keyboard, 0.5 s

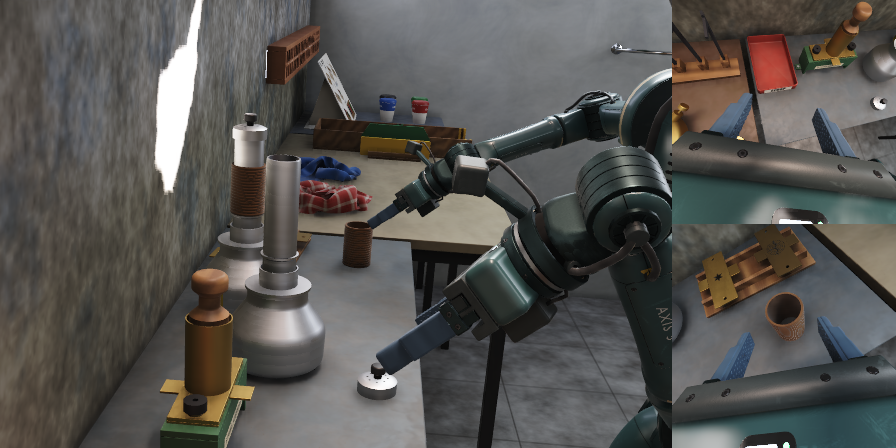R 125 461 1647, -69 66 31, 42 1 91, 82. L 84 286 649, -64 70 31, 44 0 90, 78. Base. Camera 1393, 2 28 96, 100 -6 0

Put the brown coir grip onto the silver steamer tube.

R> a22 f21 w13
